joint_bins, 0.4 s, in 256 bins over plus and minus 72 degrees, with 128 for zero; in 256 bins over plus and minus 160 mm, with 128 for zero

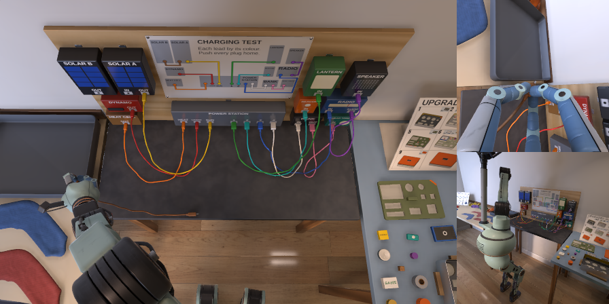R joints -52 29 116 20 -27 40, 391 496 964, 57 58 -58, 82 -40 40, 2, tips 0 -12 146, 2 1 141, -11 7 146. Torso joints 263. Base. Camera 178 31 1877, 35 2 -94, 9 -100 1

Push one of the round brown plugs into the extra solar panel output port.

123 131 106 199 124 77 0 127 129 127 130 129 130 127 127 128 128 128 128 128
